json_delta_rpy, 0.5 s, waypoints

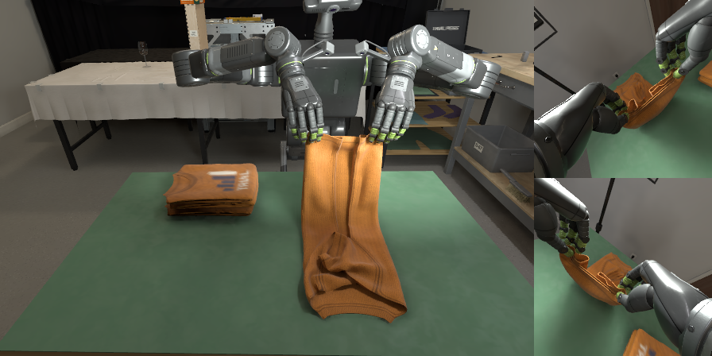R 568 -71 213, 5 19 -98, 97 21 9, 0, tips 16 43 122, 20 57 125, 5 57 125, -13 52 121, -28 55 110. L 570 70 213, 4 -18 -98, -96 25 -9, 0, tips 16 -46 121, 21 -59 126, 4 -55 125, -12 -52 122, -28 -54 109. Base. Camera 1265 -152 510, -86 -4 -51, -3 100 -2

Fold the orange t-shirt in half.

{"right": {"position": {"x": -2.1, "y": 0.1, "z": 0.7}, "thumb": {"thumb_x": 0.5, "thumb_y": 5.0, "thumb_z": -1.7}, "index": {"index_x": 0.3, "index_y": -4.9, "index_z": -2.1}, "middle": {"middle_x": 0.1, "middle_y": -2.0, "middle_z": -1.0}, "ring": {"ring_x": 0.0, "ring_y": -0.1, "ring_z": 0.0}, "little": {"little_x": 0.1, "little_y": 0.0, "little_z": 0.0}}, "left": {"position": {"x": -2.1, "y": 0.1, "z": 0.7}, "thumb": {"thumb_x": 1.3, "thumb_y": -15.7, "thumb_z": -7.3}, "index": {"index_x": -0.7, "index_y": 14.9, "index_z": -5.9}, "middle": {"middle_x": -0.2, "middle_y": 5.5, "middle_z": -3.0}, "ring": {"ring_x": 0.0, "ring_y": -0.8, "ring_z": 0.0}, "little": {"little_x": 0.2, "little_y": -0.9, "little_z": 0.0}}, "base": {"forward": 34.9, "left": -1.1, "turn_left": 0.0}}
